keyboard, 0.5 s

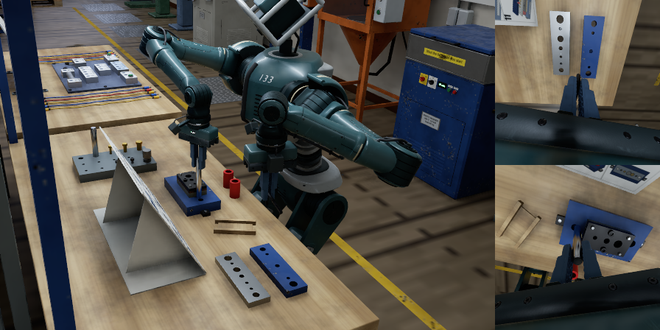R -119 657 1363, 0 100 0, -83 0 55, 15. L 69 569 1034, 0 100 1, 96 0 29, 5. Base. Camera 809, 2 43 90, 100 -4 0

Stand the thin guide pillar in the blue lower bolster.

R> d7 f9 s4 q1 x15 L> x5
